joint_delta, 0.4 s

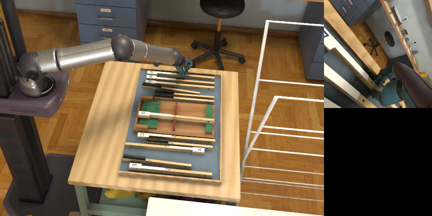R joints -13 79 34 55 -2 21 -83, 645 409 28, 33 1 -94, -2 100 0, 9, tips 15 33 124, 24 57 126, 6 57 125, -10 40 65, -21 39 59. Torso joints 722. Base. Camera 685 -1218 1456, -6 69 -72, 99 11 2

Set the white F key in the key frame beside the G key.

R501481498511501506509491t502519493i498490496m499492496r500500496l501501496
